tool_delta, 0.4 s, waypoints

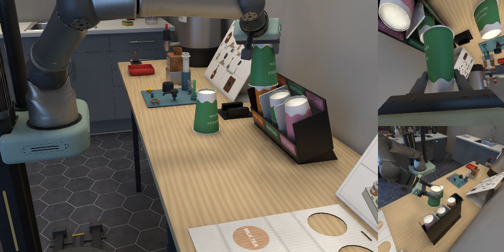R 204 209 1035, 33 61 72, -93 9 35, 61. Camera 502, 0 39 92, 100 0 0

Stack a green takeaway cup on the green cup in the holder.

R515492527524470498499
